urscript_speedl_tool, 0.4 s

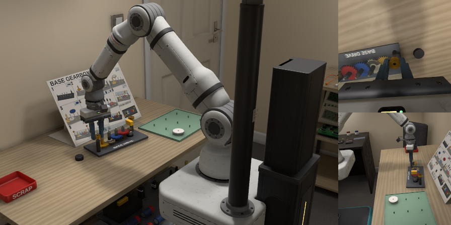R -289 664 1406, 0 100 0, -79 0 -61, 25. Base. Camera 1511, 0 37 93, 100 0 0

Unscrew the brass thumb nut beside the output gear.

speedl(in_tool([0.000, 0.000, 0.000, 0.00, 0.00, 0.00]), a=5)
rq_move(172)
set_base([0.000, 0.000, 0.000])
